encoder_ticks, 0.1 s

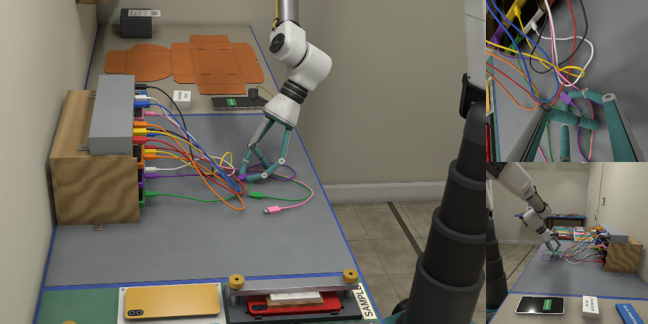R joints 74 73 -111 127 -154 49 73, 447 -272 860, 57 8 -82, -81 -12 -57, 39, tips 0 53 154, 13 2 197, -12 1 196. Torso joints 459. Base. Camera 1068 762 1596, -44 -74 -50, -87 48 5
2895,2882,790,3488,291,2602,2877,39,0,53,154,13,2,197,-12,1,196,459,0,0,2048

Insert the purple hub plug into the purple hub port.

2898,2909,793,3519,294,2609,2872,24,0,53,154,-3,3,192,5,-1,191,459,0,0,2048
